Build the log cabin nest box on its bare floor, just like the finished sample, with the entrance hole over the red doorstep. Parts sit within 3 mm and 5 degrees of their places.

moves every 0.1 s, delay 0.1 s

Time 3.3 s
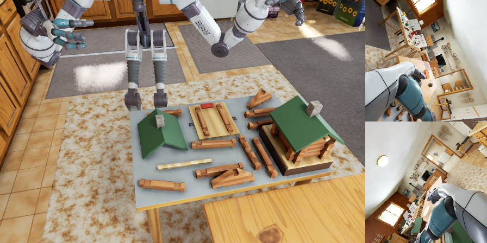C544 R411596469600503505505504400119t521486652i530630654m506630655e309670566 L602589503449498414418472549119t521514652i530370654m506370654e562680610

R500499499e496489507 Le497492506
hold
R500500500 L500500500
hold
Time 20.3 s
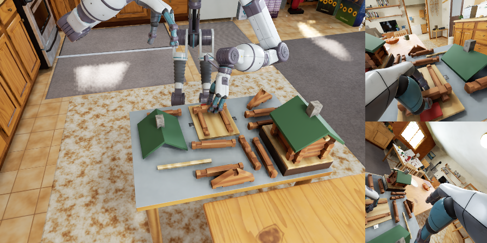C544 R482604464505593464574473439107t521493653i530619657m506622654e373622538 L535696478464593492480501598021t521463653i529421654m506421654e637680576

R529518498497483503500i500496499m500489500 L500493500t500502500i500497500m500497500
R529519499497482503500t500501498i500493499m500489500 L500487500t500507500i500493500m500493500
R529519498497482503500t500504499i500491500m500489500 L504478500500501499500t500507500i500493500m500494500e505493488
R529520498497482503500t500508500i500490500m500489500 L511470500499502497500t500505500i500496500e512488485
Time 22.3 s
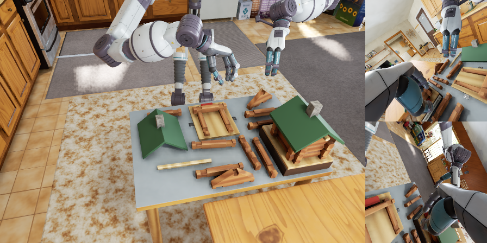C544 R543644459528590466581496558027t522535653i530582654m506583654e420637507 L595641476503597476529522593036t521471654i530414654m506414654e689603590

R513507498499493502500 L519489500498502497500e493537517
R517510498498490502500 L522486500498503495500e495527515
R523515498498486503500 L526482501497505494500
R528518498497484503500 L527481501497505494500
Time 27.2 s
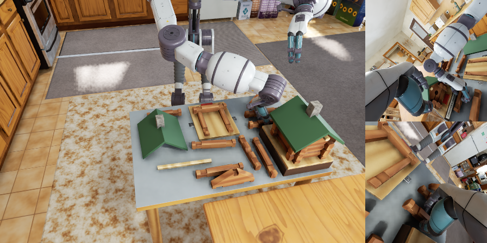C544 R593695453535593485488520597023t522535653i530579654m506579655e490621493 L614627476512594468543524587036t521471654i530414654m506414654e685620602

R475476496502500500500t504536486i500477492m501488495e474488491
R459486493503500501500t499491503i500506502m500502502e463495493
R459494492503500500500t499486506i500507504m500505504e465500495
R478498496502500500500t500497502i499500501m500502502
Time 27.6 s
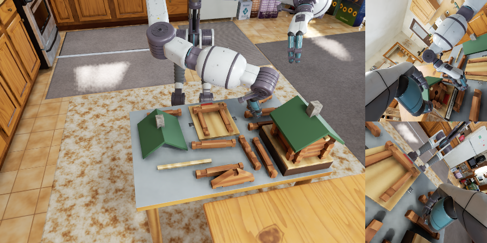C544 R581686451534593487489518598000t522551650i530571653m506572653e479616489 L614627476512594468543524587036t521471654i530414654m506414654e685621602

Rt499495502i500502501m500501501
R502500501i500501500
R501501500
hold
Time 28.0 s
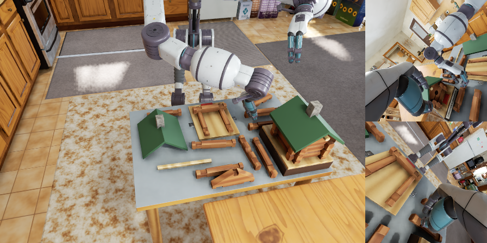C544 R578686451534593488488517598011t521542653i530574654m506574655e474616489 L614627476512594468543524587036t521471654i530414654m506414654e685621602

hold
hold
R500500500
hold
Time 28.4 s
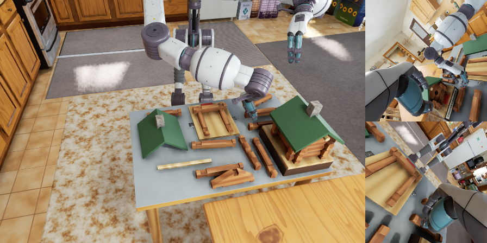C544 R577686451534593488488517598013t521541654i530575654m506575655e474616489 L614627476512594468543524587036t521471654i530414654m506414654e685621602

R504499500t500497500i500503501m500503500
R508497501500501499500t500493500i500506501m500507500
R516495501499502498500t500491500i500508500m500509500
R524493502498502497500
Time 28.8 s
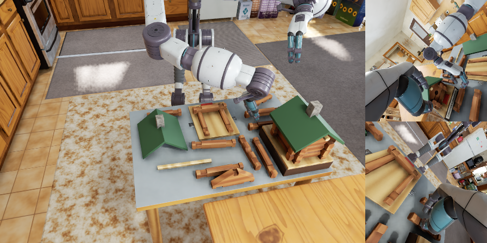C544 R580685451535593488490517598021t521537654i530579655m506579655e475616489 L614627476512594468543524587036t521471654i530414654m506414654e685621602

R527495502499502496500
R523500502499502497500
R515504501499502498500e509500501
R506506500
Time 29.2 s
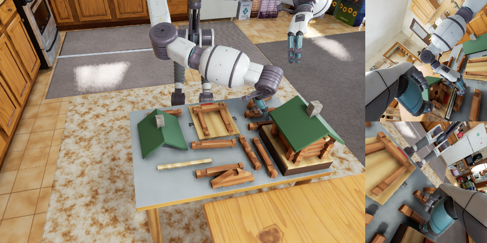C544 R591684452538591485493519598031t521532654i530583655m506584655e482617490 L614627476512594468543524587036t521471654i530414654m506414654e685620602

R501505500
hold
hold
hold
R500501500
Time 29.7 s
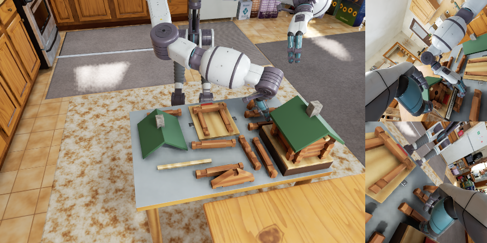C544 R591686451539591485494519598031t521532654i530583655m506584655e483617490 L614627476512594468543524587036t521471654i530414654m506414654e685621602

R500506500
R499512500500499499500
R500518500
R500520500
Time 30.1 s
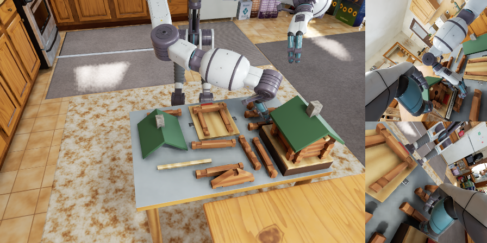C544 R591691451540590485493519598031t521532654i530583655m506584655e483620491 L614627476512594468543524587036t521471654i530414654m506414654e685621602

R500519500
R499516499
R499512500
R499510499t502497500
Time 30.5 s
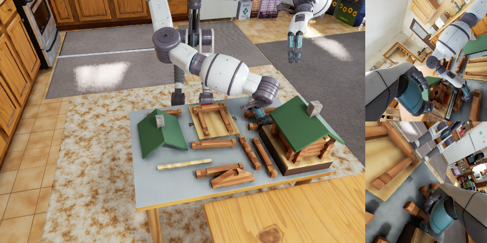C544 R591696452540590484493520598029t520535653i530583655m506584655e484623492 L614627476512594468543524587036t521471654i530414654m506414654e685620602

R500507498
Rt502496500
R500501498500500500500
Rt501493501
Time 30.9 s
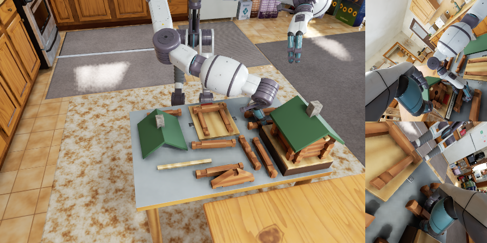C544 R591698452540590484493520598027t521536652i530583655m506584655e484624493 L614627476512594468543524587036t521471654i530414654m506414654e685621602

Rt500497501i500498500m500498500
Rt500502501i500495500m500494500
R500501497
Rt500503500i500495500m500494499
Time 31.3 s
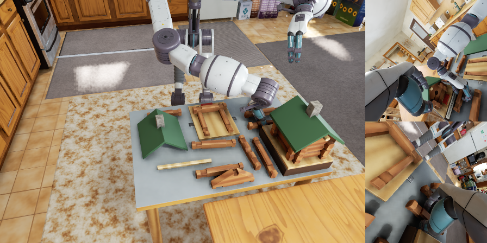C544 R591698452540590484494520598024t521537653i530581655m506581655e484624493 L614627476512594468543524587036t521471654i530414654m506414654e685621602

R500499499t500505499i500496499m500498499
R500494499t502519494i500487496m500493497e499494498
R500487499t504533487i500479492m500489495e497490496
R499476500t504536485i499477491m500488495e495487495
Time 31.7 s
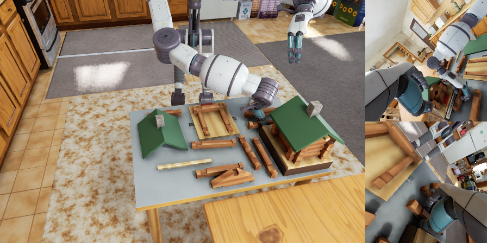C544 R591696451540590484494520598019t522539653i530579655m506579655e484622492 L614627476512594468543524587036t521471654i530414654m506414654e685621602

R496469500i499475491m500486495e491486494
R480470497501500500500i499475490e479488492
R462480495503499500500m501486494e466493493
R451490492504498500500t504532487m501487494e460498496
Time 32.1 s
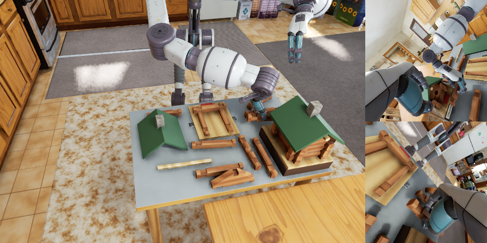C544 R586685451539591485493519598018t521541652i529579655m505579655e479618490 L614627476512594468543524587036t521471654i530414654m506414654e685621602

R448498491504498501500t504531488i500477491e461501499
R447502492504499501500t503529489i500478492m501488495e461502500
R448502493504498501500e462501502
R449502493504498501500t503528489i500479492m501489495e465501503
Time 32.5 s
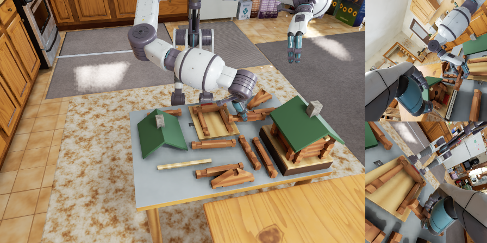C544 R563684448539591490491514599018t521540652i530579655m506579655e461618489 L614627476512594468543524587036t521471654i530414654m506414654e685621602

R451503493504498501500t503527490e468501504
R455503493503499501500e472500504
R462504494503499501500e477500504
R470506495e484501503
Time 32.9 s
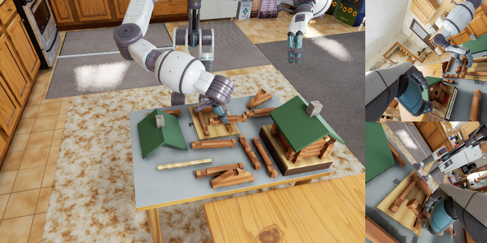C544 R542685445539592495489510599018t521540652i530579655m506579655e446618491 L614627476512594468543524587036t521471654i530414654m506414654e685621602

R479510497502499501500e489503503
R488509498t503528489m500488495
R496509500
R500505500
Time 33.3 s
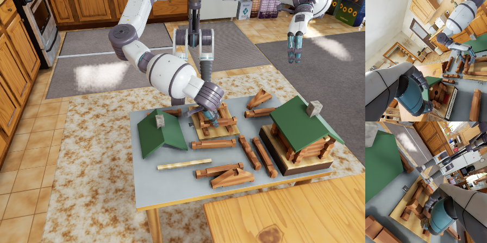C544 R534688444538592498488507599018t521540652i530578655m506579655e441619492 L614627476512594468543524587036t521471654i530414654m506414654e685621602

Rt504529489i499478492
hold
hold
hold
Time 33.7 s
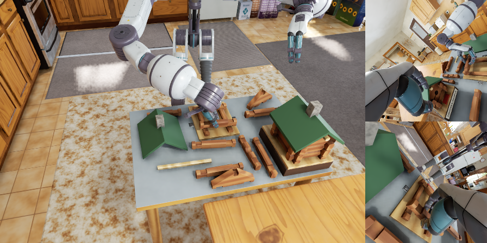C544 R534689444538592498488507599018t521540652i530579655m506579655e441620492 L614627476512594468543524587036t521471654i530414654m506414654e685621602

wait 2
R500503500499498497500
R500507500498496495500
R499509500
R500508499
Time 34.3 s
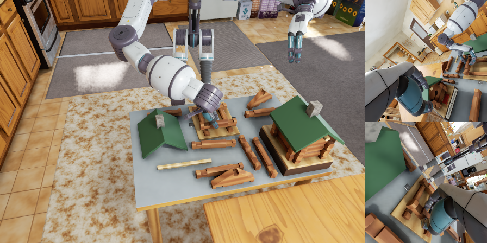C544 R535691444542591498485509598018t521540652i530579655m506579655e440621493 L614627476512594468543524587036t521471654i530414654m506414654e685621602

R500509500
R500509500
R500506500
R500504500
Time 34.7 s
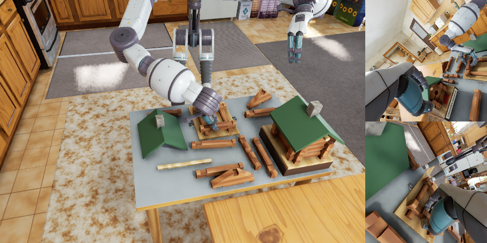C544 R535695444542591498484510598018t521540652i530579655m506579655e441623493 L614627476512594468543524587036t521471654i530414654m506414654e685621602

hold
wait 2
R500502500t502522492i499483494m501491496
Rt501508498i500494498m500497499
Rt500499500i501500500m500501500
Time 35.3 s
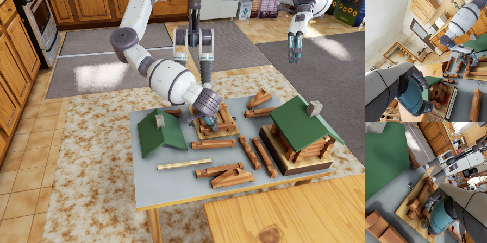C544 R535696444542591498485510598019t521539652i530579655m506579655e441623493 L614627476512594468543524587036t521471654i530414654m506414654e685621602

R500501500i501501500
R500500500i500501500m500501500
R500498500t501500500i500501500m500501500
R500494500t500498500i500503500m500503500
R500490500t500495500i500505500m500505500
R500481498t500494500i500504500m500504500e498488497
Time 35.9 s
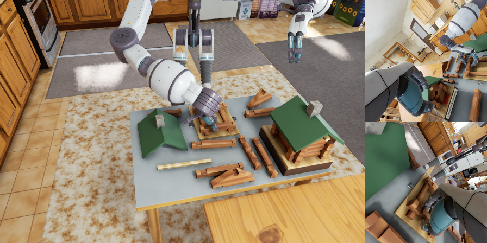C544 R535695444542591498485510598024t521537653i530581655m506581655e441623493 L614627476512594468543524587036t521471654i530414654m506414654e685621602

R500475493500501500500i500501500m500502500e500484495
R500480478500504502500t500498501e512485493
R500492466501506504500m500499500e527489491
R501500463501507505500e533491492
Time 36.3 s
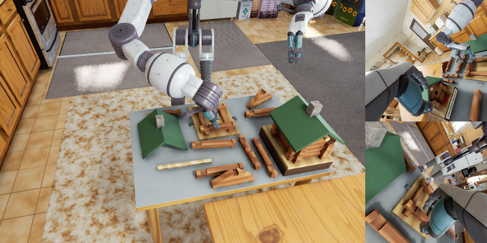C544 R534686440541591496487510599033t521531653i530585655m506585655e442618491 L614627476512594468543524587036t521471654i530414654m506414654e685620602

R501505466500507504500e532494493
R501509474499505503500
R499510483499503503500
R499509491499502502500
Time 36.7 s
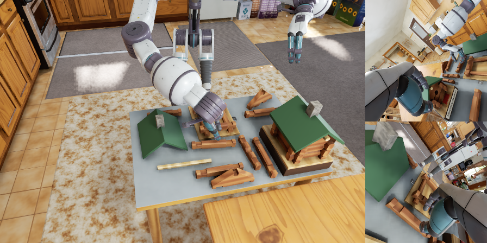C544 R534688426536593495496507600032t521531654i530584655m506584655e456615488 L614628476512594468543524587036t521471654i530414654m506414654e685620602

R500508496
R500505499
hold
hold
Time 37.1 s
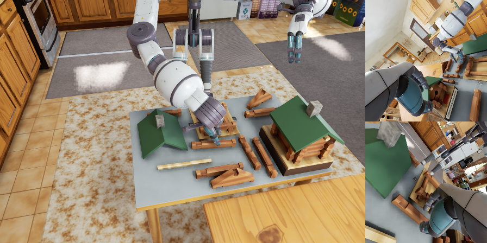C544 R534691423534594493497508600032t521531654i530584655m506584655e460616488 L614627476512594468543524587036t521471654i530414654m506414654e685620602

hold
R500506500
R500512499
R500516499
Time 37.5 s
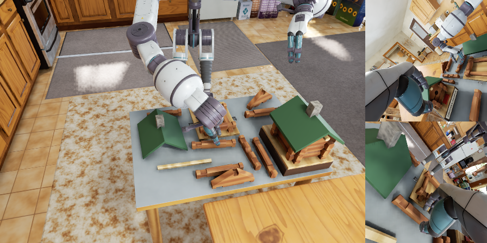C544 R534692423534594493497508600032t521531654i530584655m506584655e460616489 L614627476512594468543524587036t521471654i530414654m506414654e685620602

R500515499
R500512500
R500507500
R500504500
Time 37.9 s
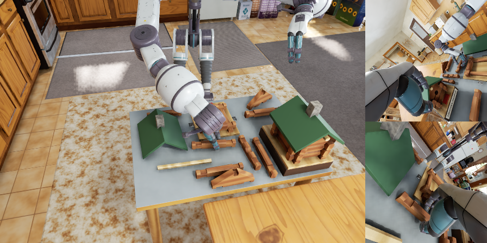C544 R534698423534594493497508600032t521531654i530584655m506584655e463619489 L614627476512594468543524587036t521471654i530414654m506414654e685621602

hold
hold
hold
Rt500505500i500496500m500496500
Rt500506500i500495500m500494500
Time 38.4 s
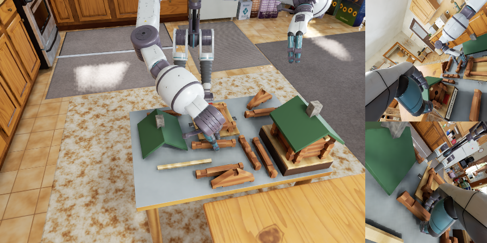C544 R534699423534594493497508600032t521531654i530584655m506584655e463620490 L614627476512594468543524587036t521471654i530414654m506414654e685621602

Rt500506500i500495500
R500499500t500506500i500494500m500494500
R500494500t501506498i500496499m500497499
R500487500500501499500t502520494i499488496m501493497e490492498
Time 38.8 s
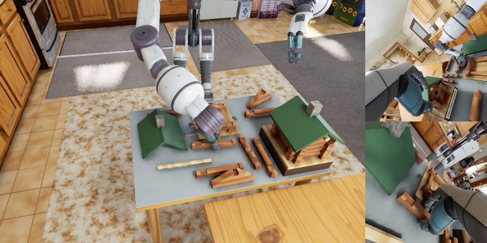C544 R534699423534594493497508600022t521537654i530579655m506579655e463620490 L614627476512594468543524587036t521471654i530414654m506414654e685621602

R499476502500503499500t504532487i499481492m501490495e481488497
R497468505500506500500t503530489
R496469510500511500500t503531489i500480493m500489496
R495477514501515499500t503532488i500478492m500488495
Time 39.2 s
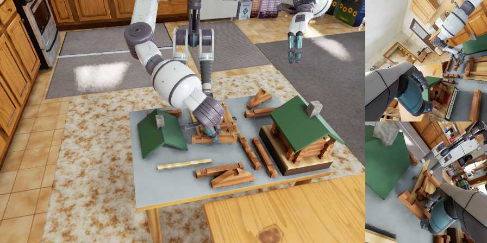C544 R534689424534594491502509600018t522540653i530578654m506578655e455615489 L614627476512594468543524587036t521471654i530414654m506414654e685621602

R495485516502517499500
R495491516502518499500t503530488i499479492
R495496516502518498500t503529489i498480493m501489495e463505511
R495498516501518498500t502527490i498481494e464504512
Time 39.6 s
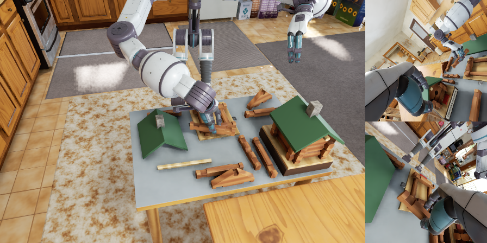C544 R531682431530594483530508595018t522540653i531578654m506578655e434617493 L614627476512594468543524587036t521471654i530414654m506414654e685621602

R495499516501518499500m501489496e466506513
R495501516502518499500m500490496e468507513
R495501516502518498500t502526491i500482493e470505513
R495500515501518498500t502525492i500482494
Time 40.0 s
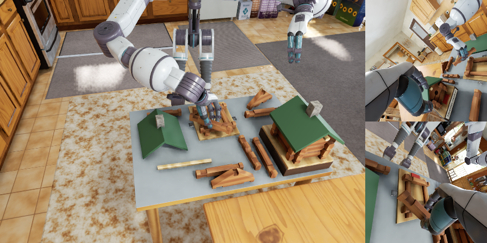C544 R530681437526594477552507585018t521540653i529578655m506578655e424618497 L614627476512594468543524587036t521471654i530414654m506414654e685621602

R496500515501518499500t502524492i500483494
R496500516501518499500t502524492m501491496
R496500516501517499500t502523492
R495500516501517499500i500484494
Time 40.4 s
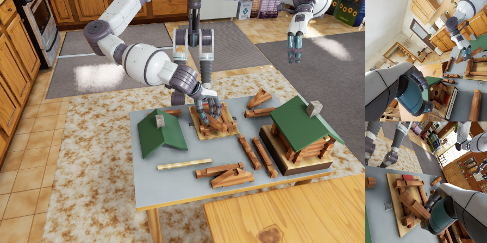C544 R528681443519594472574505567018t521539653i529578655m505578655e412619503 L614627476512594468543524587036t521471654i530414654m506414654e685621602

R495500515501518499500e477496512
R496499515501518499500e478494511
R496499515501517499500t502525491i500483494m500490496e481496511
R496500515501516499500t502527491i500482494e482497511
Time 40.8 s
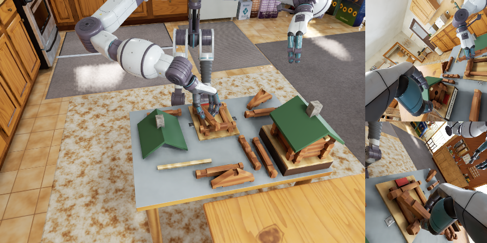C544 R525681449511594469589504545018t521539653i530578654m506578654e402618508 L614627476512594468543524587036t521471654i530414654m506414654e685621602

R497500513500515499500
R498502511500513499500
R497504508501510499500
R498507507501508499500
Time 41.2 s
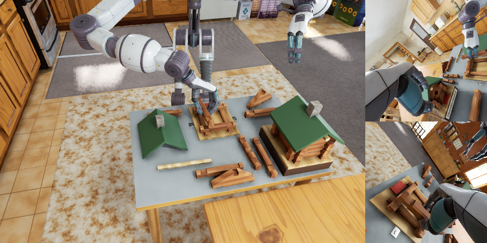C544 R524682456504594467598503521018t521539653i531578654m505578654e395617513 L614627476512594468543524587036t521471654i530414654m506414654e685621602

R499509504
R500509502t502525491i499483494
R500506500
hold
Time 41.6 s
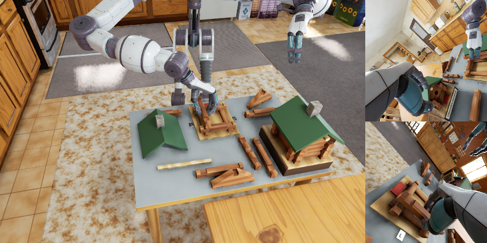C544 R523685457503595468599502516018t521539653i530578654m505578654e395619514 L614627476512594468543524587036t521471654i530414654m506414654e685621602

hold
hold
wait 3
R499503500500499502500
R498506500501498503500
